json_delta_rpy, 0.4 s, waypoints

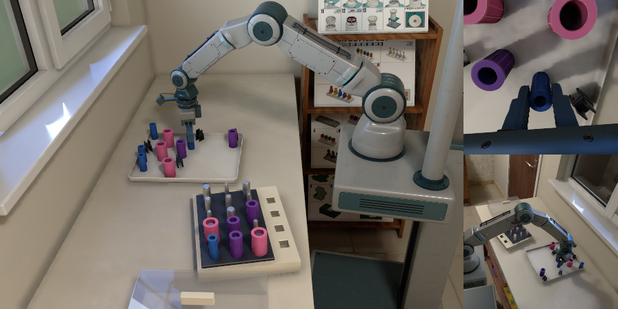R 674 -65 53, 1 0 -100, 34 -94 0, 24. Base. Camera 152 1232 841, 24 -81 -53, -97 -25 -5

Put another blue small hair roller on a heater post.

{"arm": {"position": {"x": -0.5, "y": 0.2, "z": 18.6}, "rotation": {"roll": 0.2, "pitch": 0.2, "yaw": -0.1}, "grip": 0.15}, "base": {"forward": -0.1, "left": 0.0, "turn_left": 0.0}}
